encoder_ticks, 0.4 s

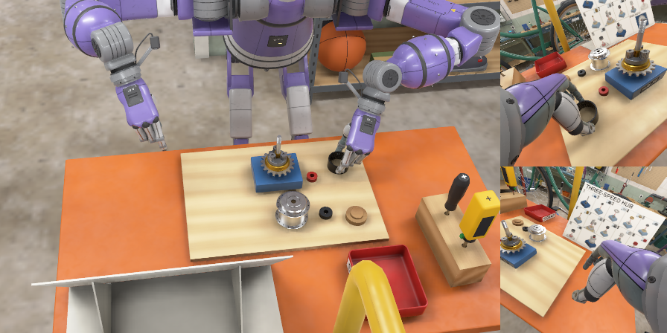R joints 142 87 -91 113 99 -67 22, 474 -322 157, -4 26 -97, 99 17 0, 34, tips 15 13 125, 15 81 126, 6 44 74, -10 40 66. L joints 123 60 -95 131 57 -56 78, 472 95 35, -6 -31 -95, -98 17 0, 30, tips 15 -15 125, 15 -77 125, 6 -44 67, -10 -41 60. Torso joints 329. Camera 1424 -242 1119, -66 8 -75, 10 99 2
3662,3042,1016,3336,3179,1288,2301,34,15,13,125,15,81,126,6,44,74,-10,40,66,3443,2736,962,3544,2692,1414,2930,30,15,-15,125,15,-77,125,6,-44,67,-10,-41,60,329

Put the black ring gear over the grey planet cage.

3662,3042,1016,3336,3179,1288,2300,34,15,14,125,15,81,126,6,44,75,-10,40,66,3495,2718,1005,3544,2776,1364,2919,16,15,-27,123,16,-65,124,6,-44,63,-10,-42,57,329
